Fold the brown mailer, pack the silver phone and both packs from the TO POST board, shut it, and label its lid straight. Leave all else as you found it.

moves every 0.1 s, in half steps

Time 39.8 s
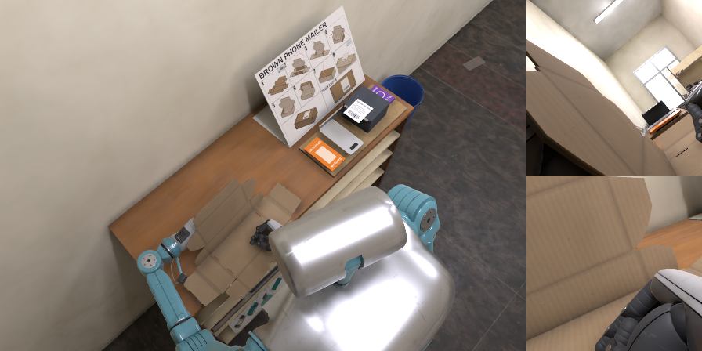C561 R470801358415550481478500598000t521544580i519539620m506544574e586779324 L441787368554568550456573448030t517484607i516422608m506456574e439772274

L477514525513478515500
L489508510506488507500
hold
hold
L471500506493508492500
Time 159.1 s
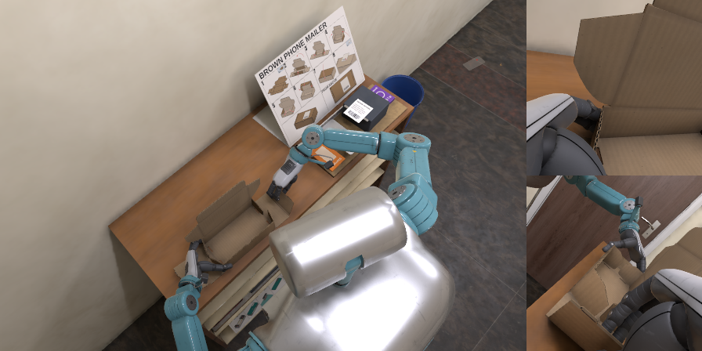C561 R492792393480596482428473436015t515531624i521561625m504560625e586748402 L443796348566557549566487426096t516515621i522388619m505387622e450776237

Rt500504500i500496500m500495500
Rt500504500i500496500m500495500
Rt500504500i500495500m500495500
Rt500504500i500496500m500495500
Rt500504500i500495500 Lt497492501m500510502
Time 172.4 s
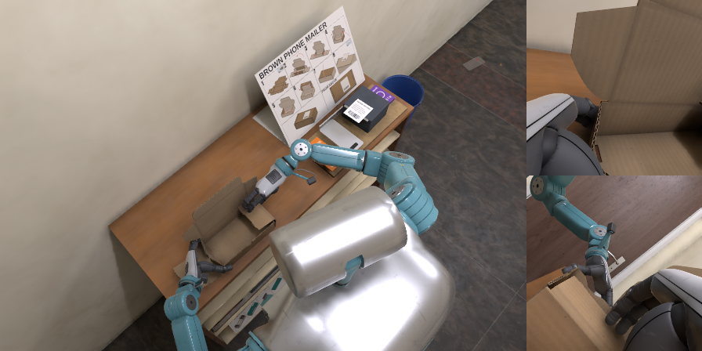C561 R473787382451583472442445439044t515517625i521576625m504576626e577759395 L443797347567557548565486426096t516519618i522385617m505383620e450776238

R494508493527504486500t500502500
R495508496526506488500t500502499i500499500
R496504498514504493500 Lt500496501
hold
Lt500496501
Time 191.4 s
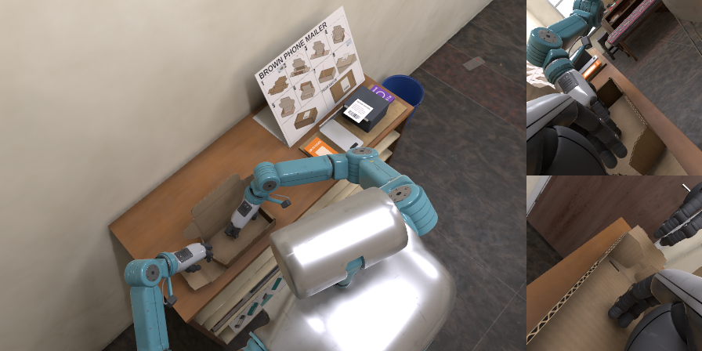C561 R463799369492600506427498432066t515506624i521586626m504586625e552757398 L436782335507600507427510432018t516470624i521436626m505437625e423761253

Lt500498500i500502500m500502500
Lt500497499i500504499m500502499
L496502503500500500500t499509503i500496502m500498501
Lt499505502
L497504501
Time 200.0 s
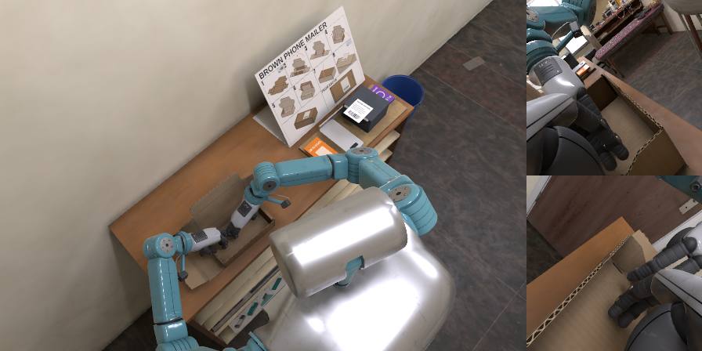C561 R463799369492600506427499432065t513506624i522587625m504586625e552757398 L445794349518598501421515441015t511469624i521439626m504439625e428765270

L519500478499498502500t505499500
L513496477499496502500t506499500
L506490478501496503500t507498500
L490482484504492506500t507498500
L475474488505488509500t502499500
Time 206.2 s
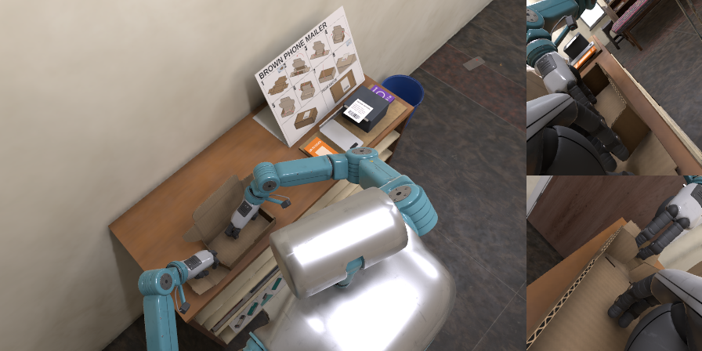C561 R463799369492600506427499432065t514506624i522586625m504586625e552757398 L439793334507599508432511427013t516467624i521439625m503439625e428765247

L531508523497504496500
L530510525497506496500m501500500
L528510524495508496500i500497500m501502500
L522506528496510494500i500499500m501501500
L523506526495512491500i500499500
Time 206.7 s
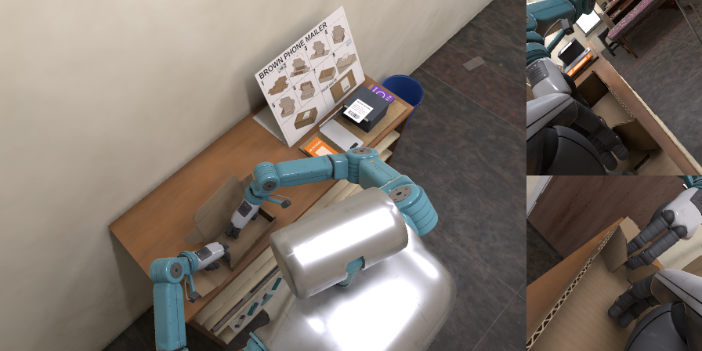C561 R463799369492600506427499432065t514506624i522586625m504586625e552757398 L446795340511599505429512431014t516467624i521439625m504439625e430767255

L524504520496512489500
L523504513496512489500m499500500
L519502507495510491500
L501502503499500497500
L483500499502492505500
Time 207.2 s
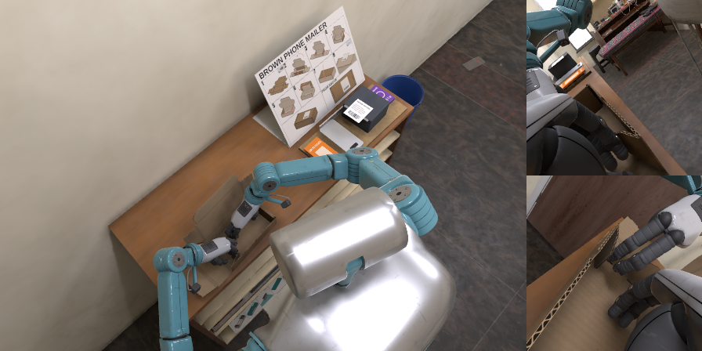C561 R463799369492600506427499432065t514506624i522586625m504586625e552757398 L452795343518598501424515436014t516467624i521439625m504439625e430768261

L475500493504488511500
L475500488504488511500
L476498486505490509500
L478498485503492508500e502502472
L483498485502494505500
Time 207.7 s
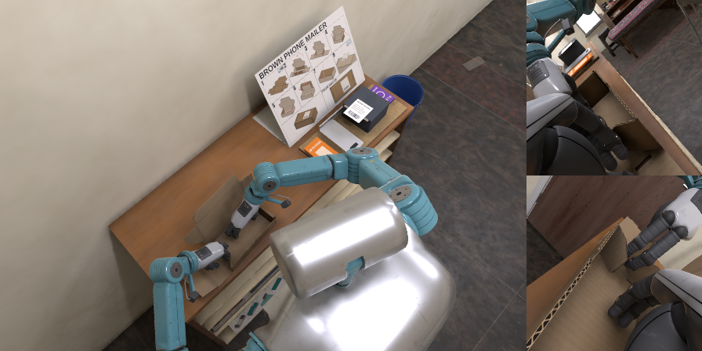C561 R463799369492600506427499432065t514506624i522586625m504586625e552757398 L445794339509599506430511430014t516467624i521438625m504439625e430767254

L484498486502494505500
L485500489
L487500490
L486500491
L487498490
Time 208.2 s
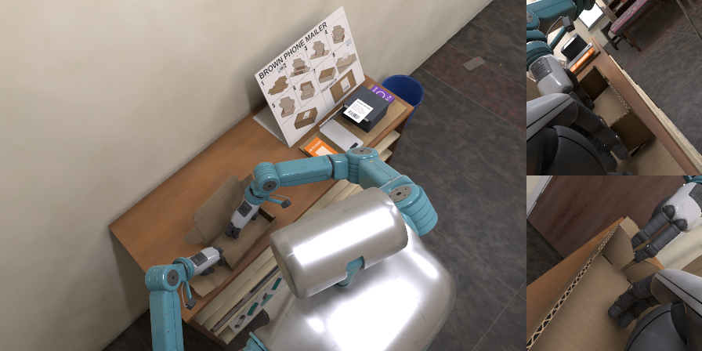C561 R463799369492600506427499432065t514506624i522586625m504586625e552757398 L442794336507599508431510428014t516467624i521438625m504439625e429766249

L484498488
L481494484501500498500t499503500i500497500m500497500
L467480480509500491500t499509500i500492500m500491500
L456468477516500485500t500503500i500498500m500497500
L453466478520500481500t500506500i500495500m500495500
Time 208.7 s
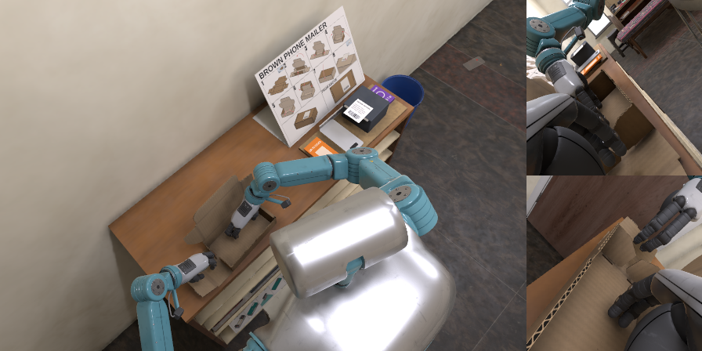C561 R463799369492600506427499432065t514506624i522586625m504586625e552757398 L435789331512598514432518429025t515473624i521433625m504433625e427763243

L457466484522500477500t500509500i500491500m500491500
L460470490525500474500t500515500i500485500m500486500
L463472494527500475500t500517500i500483500m500483500
L466482493528500473500t500516500i500485500m500485500
L465494490526500473500t500510500
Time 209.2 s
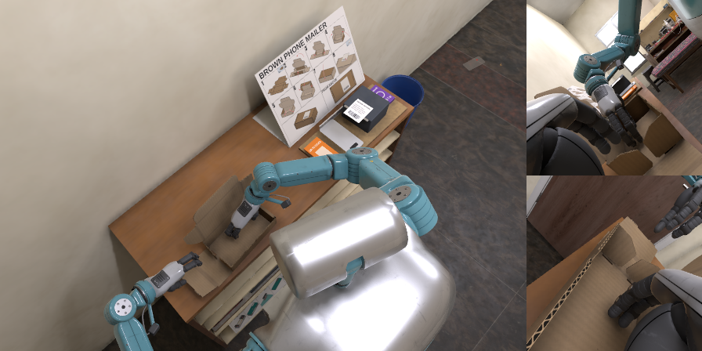C561 R463799369492600506427499432065t514506624i522586625m504586625e552757398 L426781328533587536440549437063t515492624i521414625m504414626e429764239

L466506488525500474500
L466512488527500475500
L467518486527500475500
L470522488521500479500
L482530496512500488500
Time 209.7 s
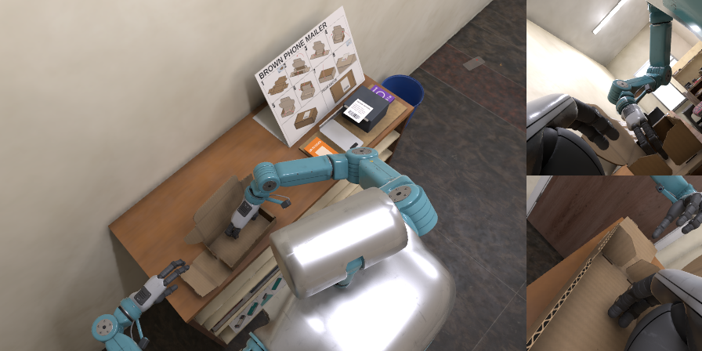C561 R463799369492600506427499432065t514506624i522586625m504586625e552757398 L418783325551566555454575452072t515497624i521410625m504410625e432767244

L493538501
L498528504
L499512502498500499500
hold
hold
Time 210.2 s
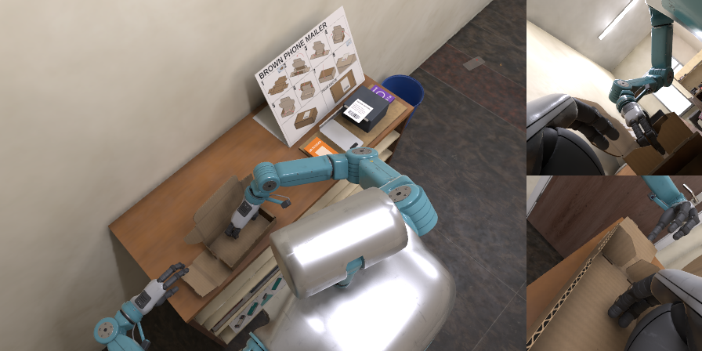C561 R463799369492600506427499432065t514506624i522586625m504586625e552757398 L418788325553564556456577454072t515497624i521410625m504410625e433768246

hold
L512512508500498500500
L527522513500494500500
L534520518
L528514520500496500500
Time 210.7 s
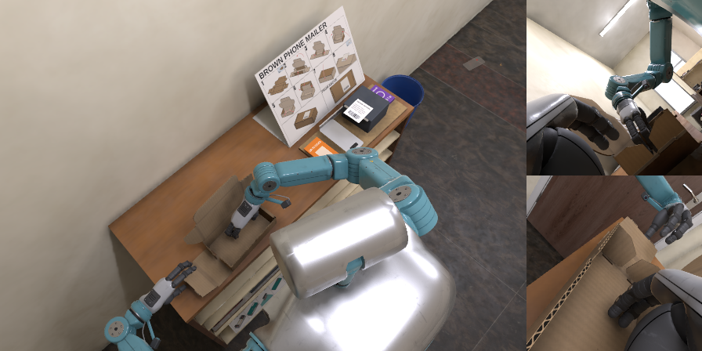C561 R463799369492600506427499432065t514506624i522586625m504586625e552757398 L423791327551564557457577452072t515497624i521410625m504410625e437771245

L524510525
L522506528
L518502526
L516502523t500503500i500498500m500498500
L513502519
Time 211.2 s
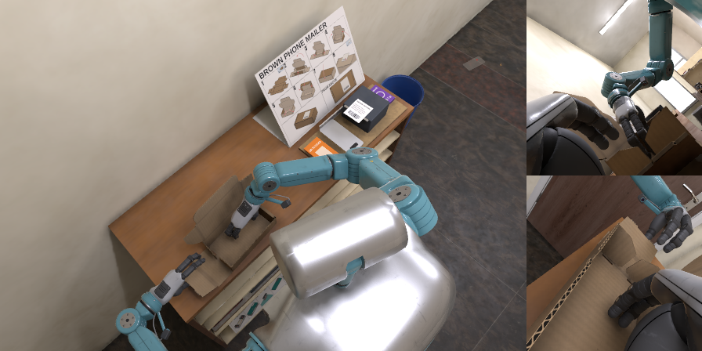C561 R463799369492600506427499432065t514506624i522586625m504586625e552757398 L429792333551564558457577452073t515497625i521409625m504409625e440773246

L512500517
L507494512
L505488509501500498500t500504500i500498500m501498500
L501482507504500497500
L501480507504500495500t501504500i500497500m500497500
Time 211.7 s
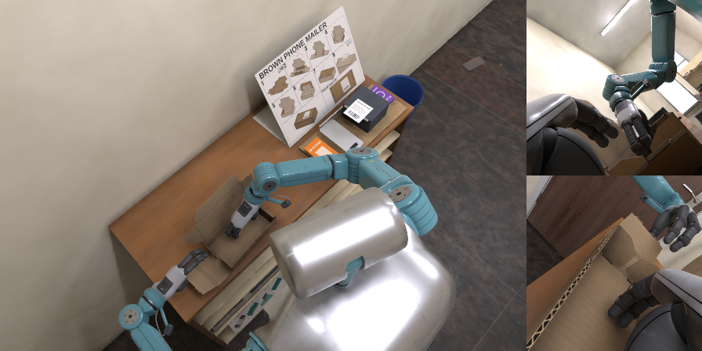C561 R463799369492600506427499432065t514506624i522586625m504586625e552757398 L431788335551563559458578453081t515502624i521406625m504406625e441774247

L501476507505500494500t501503500
L500474509505500494500
L502472510504500495500m500499500
L505470513506500496500t500499500
L506472516507500494500t499497500
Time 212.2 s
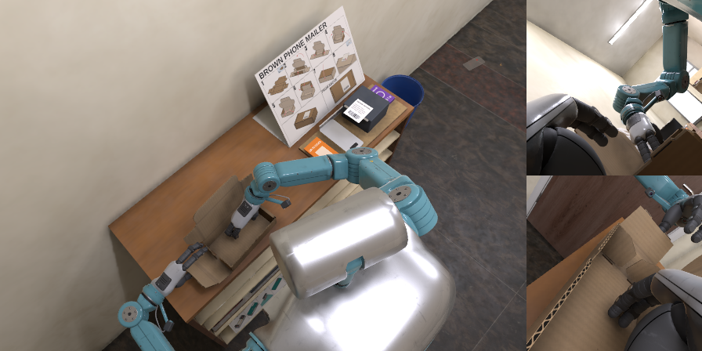C561 R463799369492600506427499432065t514506624i522586625m504586625e552757398 L432781337554557562462582457086t516506624i521405626m504404625e441774248

L506474516507500494500
L504484511t499496500
L502494505501500498500t499496500
hold
Lt499496501
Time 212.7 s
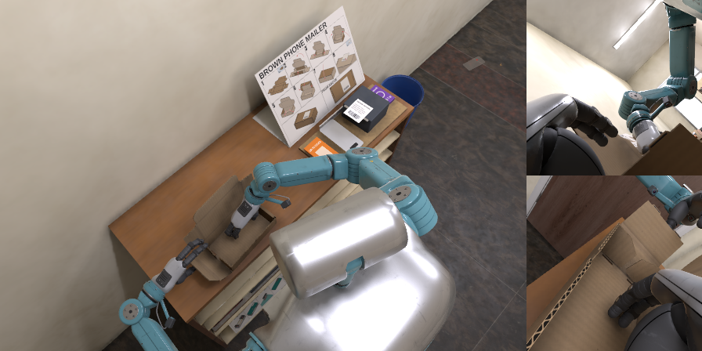C561 R463799369492600506427499432065t514506624i522586625m504586625e552757398 L433778339555555563464584459084t515503624i521405625m504404625e442775249

L498502504
L501496507504500497500
L507486514507500494500
L510480520508500493500t500497500i500501500
L511482523508500493500t500493501i500504501m500502500
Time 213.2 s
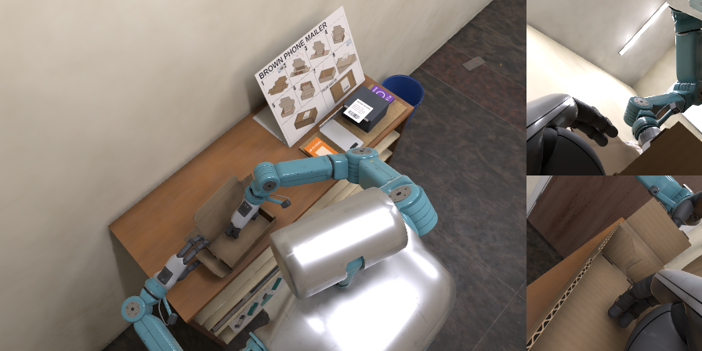C561 R463799369492600506427499432065t514506624i522586625m504586625e552757398 L435774341557550565467587463082t515501624i521405626m504404625e443775251

L513488524508500493500
L513494524508500493500t500494501i500504500m500503500
L513498524505500494500t500495500
L513500524504500495500t500494500i500503500m500502500
L513504524504500495500t500493500i500503500m500503500
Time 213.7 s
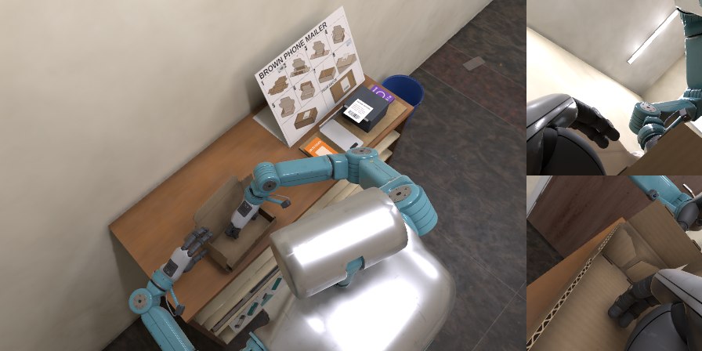C561 R463799369492600506427499432065t514506624i522586625m504586625e552757398 L439772347560543568472590468069t516494625i521411626m504408625e445777256

L512510521t500492500i500505500m500504500
L508512517504500497500t500492500i500506500m500505500
L502514510t500491499i500507500m500505500
L497514505t500490498i500507499m500506499
L496512503t500488498i499509499m500508499
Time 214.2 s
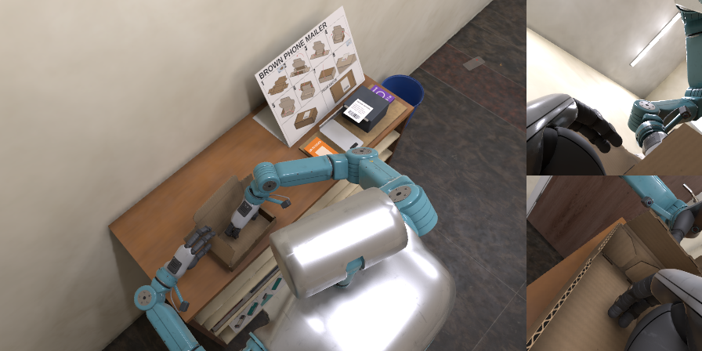C561 R463799369492600506427499432065t514506624i522586625m504586625e552757398 L440775349561540569473592470047t516480624i521421625m504416625e447778258

L497508501t500487498i499510499m500510499
L497508501t500488498i500510498m500510499
L496508500t500489498i500510498m500509499
L496508500t500490497i500509498m500508499
L496508500t500491498i500508499m500507500
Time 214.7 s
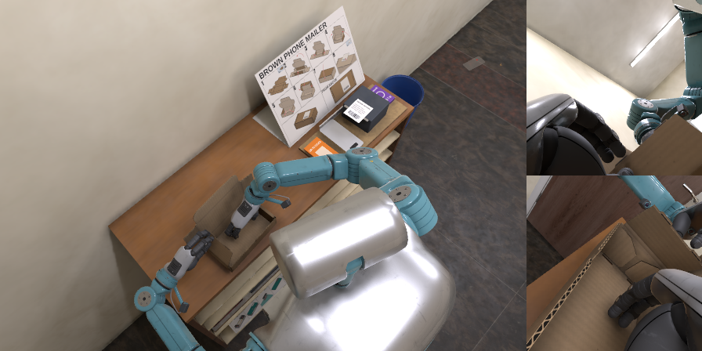C561 R463799369492600506427499432065t514506624i522586625m504586625e552757398 L440776349561540569473592470014t516463620i521437623m504431623e447778258

L497508501t500492498i500507499m500507500
L497508501t501493498i500506499m500506499
L497508501t501493498i500506499m500506499
L496508500t500495499i500505499
L496508500t500495499i500505499m500504500
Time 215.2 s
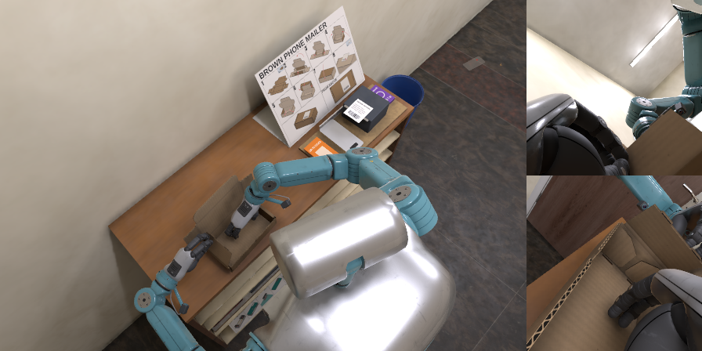C561 R463799369492600506427499432065t514506624i522586625m504586625e552757398 L439778348561540569473592470000t517455619i521444622m504440623e447778259

L497508501t500501501i500502500m500502500
Lt499515505i500493503m500496502
hold
Lt499514504
Lt499510503m500499501
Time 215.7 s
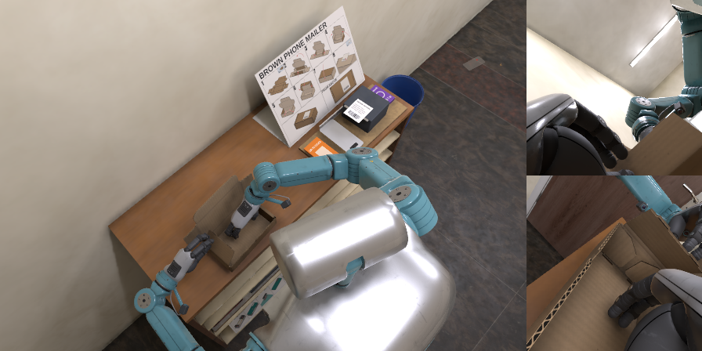C561 R463799369492600506427499432065t514506624i522586625m504586625e552757398 L439779348561540569473592470014t516466623i521437625m504436625e447778258

Lt499509502
hold
Lt499507501
L500504504490498506500
L502502505482498516500t499507501e482490476
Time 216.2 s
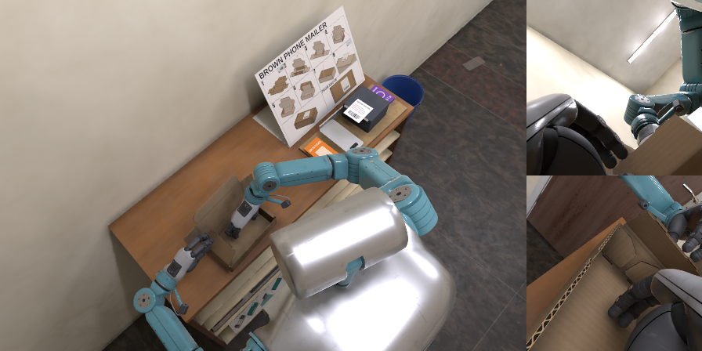C561 R463799369492600506427499432065t514506624i522586625m504586625e552757398 L439779348559545567470589466017t515469624i521437625m504436625e447778258

L503502504475500521500
L503502504474500523500t499507501i500498500m500499500
L502504505475500521500t499509501i500496500m500497500
L501504507479500517500i500497500
L501504507482500514500t500503500
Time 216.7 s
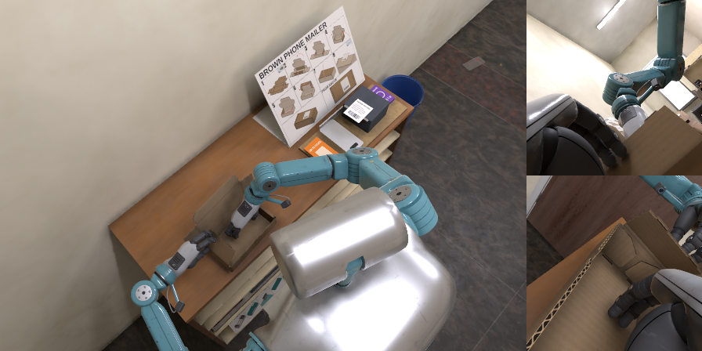C561 R463799369492600506427499432065t514506624i522586625m504586625e552757398 L440780348548568555455573449030t514479625i521434625m504434625e440774253

L500504504484500515500t501497499i500498500m500499500
L499506502t501498499i500496500m500497500
L496510500501500498500t501497500m500499500
L496512500509500491500t501503500i500493500m500495500
L496512500511500490500t501500500i500497500m500498500
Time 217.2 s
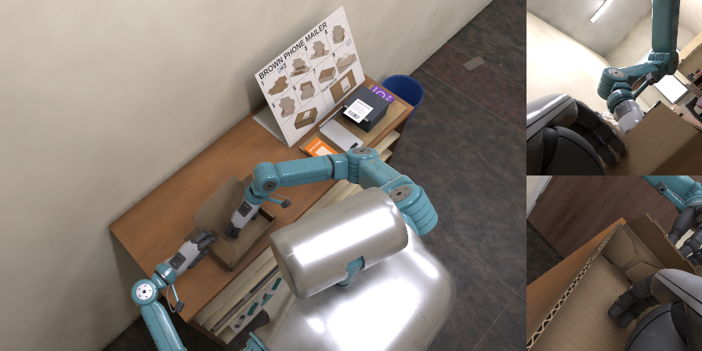C561 R463799369492600506427499432065t514506624i522586625m504586625e552757398 L439781348548569554454572448033t515477624i521428625m504430625e439773252

L496512500511500490500t500505500i500495500m500493500
L497512501511500490500t500501500i500501500m500497500
L497512501511500490500t500506500i500497500m500492500
L499512502511500492500t500501500i500501500m500496500
L503510504504500502500t500503500i500497500m500494500
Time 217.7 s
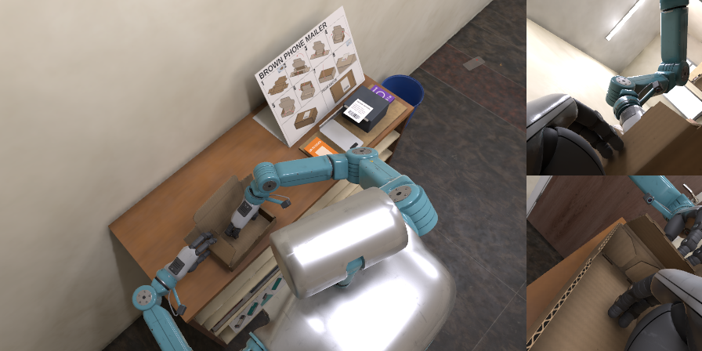C561 R463799369492600506427499432065t514506624i522586625m504586625e552757398 L439783348553559561460581456042t515481624i521425625m504423625e443775254

L506510505492500516500t500501500i500499500m500499500
L508508506486500524500i500498500m500501500
L506508505487498523500t500501500m500503500
L504506506489498519500
L504506506489498519500m500500501
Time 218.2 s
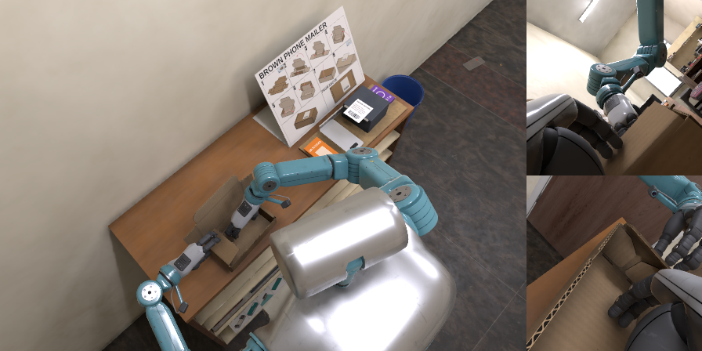C561 R463799369492600506427499432065t514506624i522586625m504586625e552757398 L441785348540574555447567448044t515482624i521423625m504423625e441774251

L504506506489498519500i501502500m500501500
L502508505491498518500m500501500
L502508505491498518500m500502500
L502506505490498517500t500499500i500501500m500501500
L503508508488498521500i500502500
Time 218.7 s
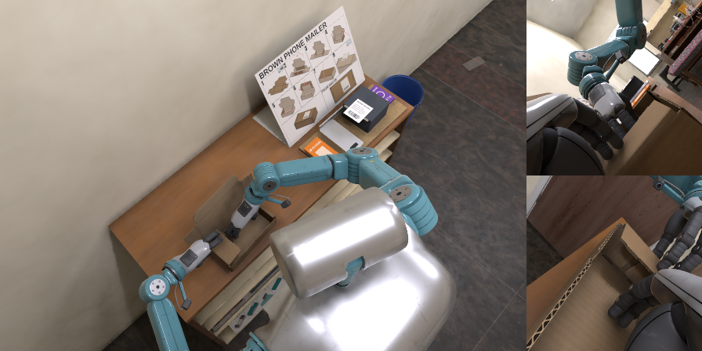C561 R463799369492600506427499432065t514506624i522586625m504586625e552757398 L441787349525584549438552442043t515482624i521424625m504425625e438772250

L505512509485496528500m500501500
L505512509483494532500t500497500
L505512509481492531500t500493499i500504499m500502499
L503512508481492526500
L501510507483492523500t501495499i500504500m500503500
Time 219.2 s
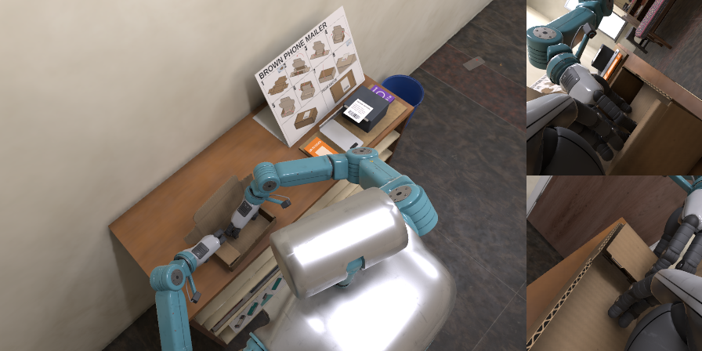C561 R463799369492600506427499432065t514506624i522586625m504586625e552757398 L441790350499594535432525431036t515478624i521427625m504427624e434770251

L499510506482494520500
L497512505483494518500t501496500
L497514505484494515500t500496500i499503500m500502500
L496514505483494512500t500496500
L496514503485496513500t500496500i500503500m500502500
